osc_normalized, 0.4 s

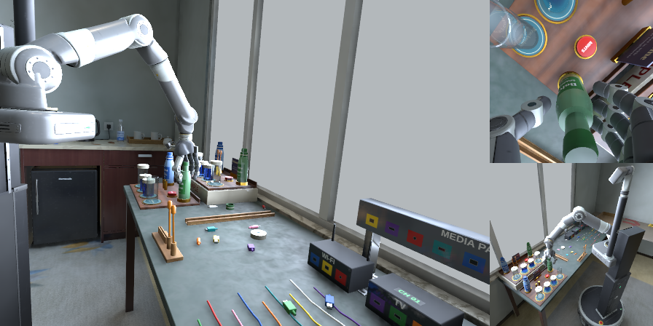R 388 521 132, 1 5 -100, 38 92 5, 64, tips 0 -43 176, 30 40 178, 0 43 178, -30 40 178. Base. Camera 628 -779 421, 3 99 -15, 100 -2 8

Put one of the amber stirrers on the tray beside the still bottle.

[-0.003, 0.000, 0.417, 0.000, 0.000, 0.000, 0.23, 0.000, 0.027, 0.001, 0.000, -0.030, 0.000, 0.000, -0.021, -0.002, 0.000, -0.025, 0.001, 0.000, 0.000, 0.000]
